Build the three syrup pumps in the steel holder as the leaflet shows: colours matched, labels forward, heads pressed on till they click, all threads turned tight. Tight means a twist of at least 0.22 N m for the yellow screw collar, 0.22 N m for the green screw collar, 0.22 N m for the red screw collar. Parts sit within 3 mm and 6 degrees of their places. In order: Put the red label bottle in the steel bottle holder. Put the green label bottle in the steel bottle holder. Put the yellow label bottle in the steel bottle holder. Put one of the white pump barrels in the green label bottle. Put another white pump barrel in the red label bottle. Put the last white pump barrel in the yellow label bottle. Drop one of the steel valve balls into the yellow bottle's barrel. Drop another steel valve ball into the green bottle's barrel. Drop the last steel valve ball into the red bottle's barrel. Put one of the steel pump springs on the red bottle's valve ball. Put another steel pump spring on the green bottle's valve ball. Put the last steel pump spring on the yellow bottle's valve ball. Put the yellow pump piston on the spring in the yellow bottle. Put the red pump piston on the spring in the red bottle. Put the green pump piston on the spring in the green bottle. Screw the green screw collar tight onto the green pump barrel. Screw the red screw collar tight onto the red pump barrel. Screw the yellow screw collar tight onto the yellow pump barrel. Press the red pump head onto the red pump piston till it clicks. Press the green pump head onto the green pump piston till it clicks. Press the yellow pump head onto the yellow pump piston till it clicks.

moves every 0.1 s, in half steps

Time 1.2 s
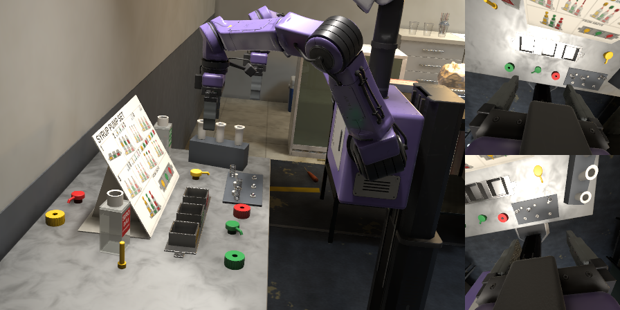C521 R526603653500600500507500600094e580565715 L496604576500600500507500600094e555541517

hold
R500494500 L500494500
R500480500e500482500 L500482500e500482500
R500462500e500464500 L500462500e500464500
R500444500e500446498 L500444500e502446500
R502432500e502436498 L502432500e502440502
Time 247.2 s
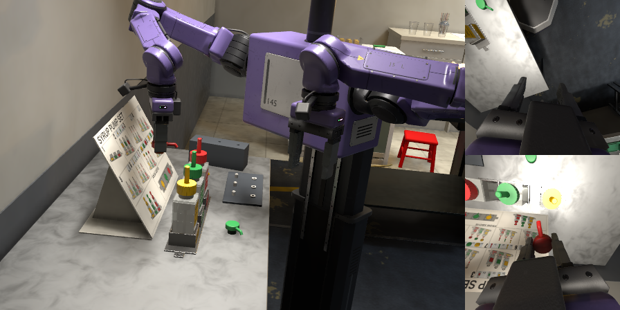C521 R465618562500600500520500402036e445546641 L547600495500600500578500438064e629553477

R502498506 B461502455
L505494512 B449503443
R507494513 B443503437
R505496508 B444503438
B451502446
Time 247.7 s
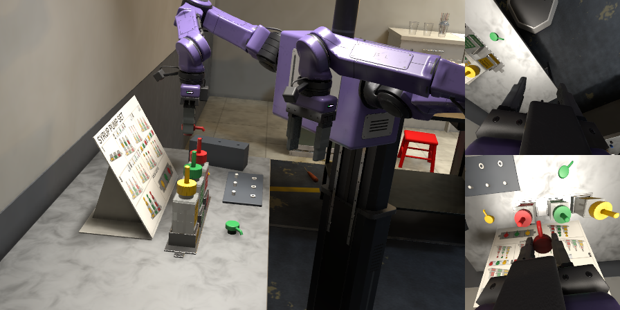C521 R482617602499600499500499400036e475546679 L548599519500600500564500423064e624552482

B464501460
R495502490 B481501479
L495504492
hold
hold
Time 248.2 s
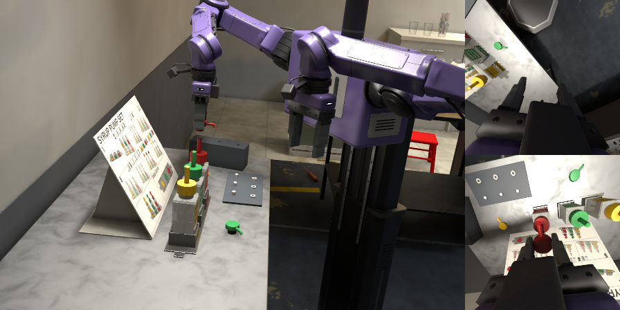C521 R487618609500600500494500400036e488546692 L548600523500600500560500420064e623553485

L502500500
hold
R504498502
hold
hold
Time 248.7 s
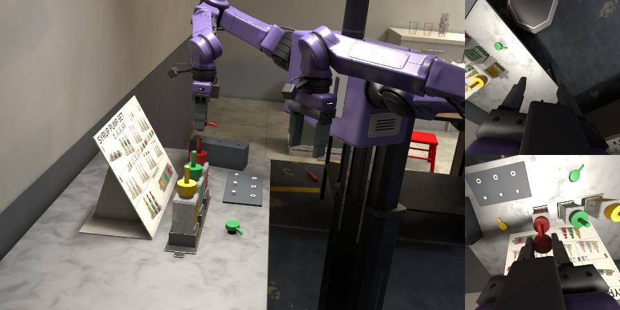C521 R487617610499600500494500400036e488546692 L549599524500600500560500420064e623553485

hold
hold
hold
R502514504
R500530504500502500500
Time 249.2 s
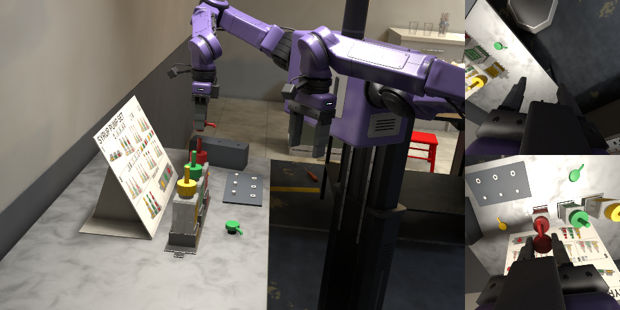C521 R487618610499600500494500400036e488546692 L549599524500600500560500420064e623553485

R500540502
R500540502
R502536502
R502532502
R502530500
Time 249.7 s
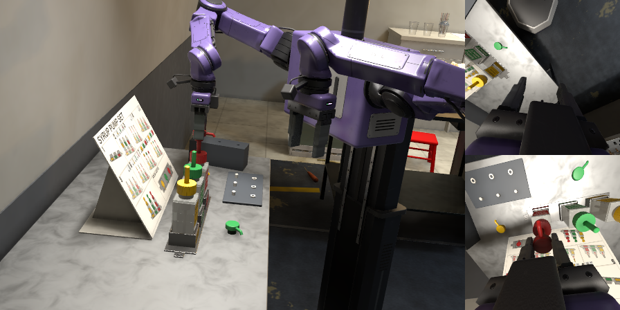C521 R487625610499600500493500400036e487549691 L549599524500600500560500420064e623553485

R500530500
hold
hold
R498510500500500498500
R498498500
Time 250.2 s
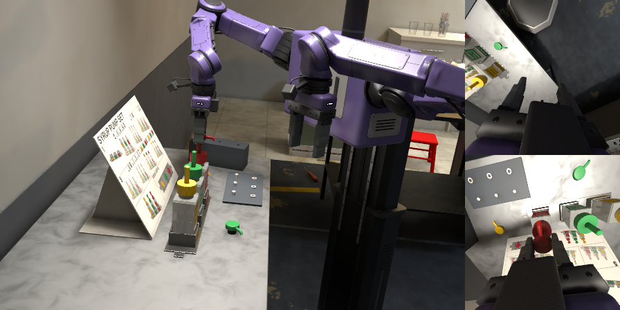C521 R487627610499600500493500400036e487549691 L549599524500600500560500420064e623553485

hold
hold
R500498500
hold
hold
hold
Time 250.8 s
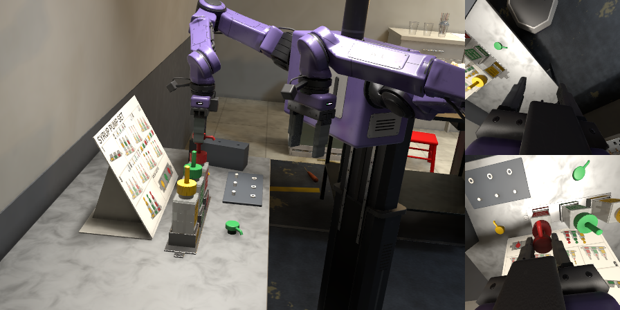C521 R487627610500600500493500400036e487549691 L549599524500600500560500420064e623553485

R500498500500500500522 L500500500500500500494
hold
hold
hold
R500498500 L498502502500498500500
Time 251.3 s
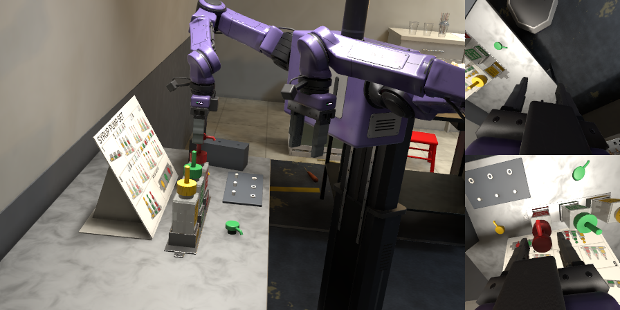C521 R487627610500600500493500400058e487549691 L549599524500600500560500420058e623553485

R500480500 L493514513500490500500
R500458504 L482530526500478500500
R495434516e518486529 L466556549500458500500
R491424539e528494550 L452578570500440500500
R482442576 L439596587500426500500
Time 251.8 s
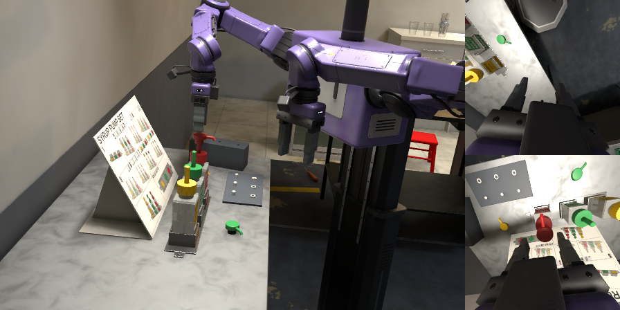C521 R487617613500600500493500400058e489547694 L544608531501600500576499436058e615549484

R477474612 L432606598500418502500
R475522636 L430612602500414502500e342474531
R478560642 L430614604500412502500e337486543
R483594634 L430616602500412502500e336500556
R490618621 L430616600502412504500e339512569
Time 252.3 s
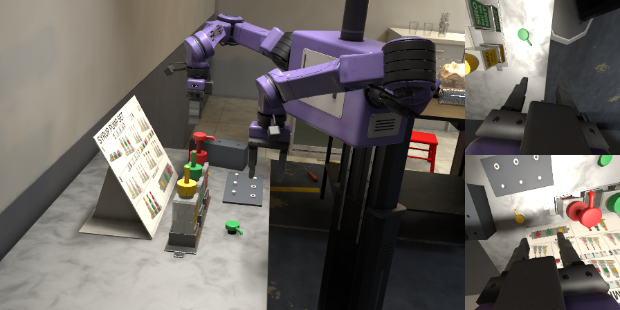C521 R482624638500600499493499400058e503562717 L530630550501600499599499487058e584543491

R497636605 L430618598502412504500e346524581
R503648590 L434620598502412504500e357534590
R509652580 L437622593500414502500e371550591
R512648571 L443618585500418502500
R511622561 L455602564500432502500
